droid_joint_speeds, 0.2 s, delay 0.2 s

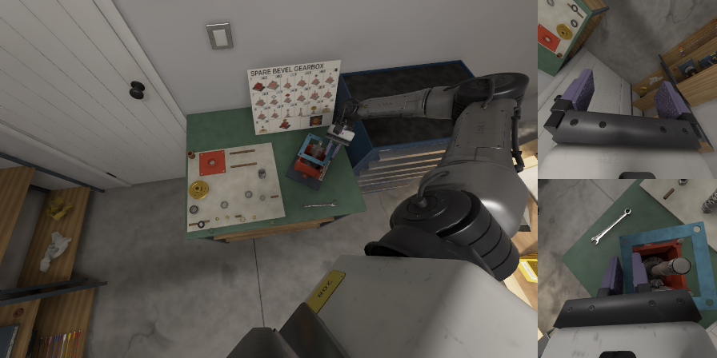R joints 20 86 -60 93 -47 71 -126, 287 -478 990, -23 71 -67, 95 31 0, 18. L joints -23 135 28 92 131 -87 21, 486 395 1433, 0 0 -100, 0 100 0, 94. Torso joints 583. Base. Head -45 68. Camera 200 -40 1626, 26 -26 -93, -71 -71 0

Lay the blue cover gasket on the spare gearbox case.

[-0.05, -0.08, -0.02, -0.08, 0.01, -0.05, -0.10, 0.90, 0.00, 0.00, 0.00, 0.00, 0.00, 0.00, 0.00, 0.00, 0.000, 0.000, 0.000, 0.00, 0.00, 0.00]
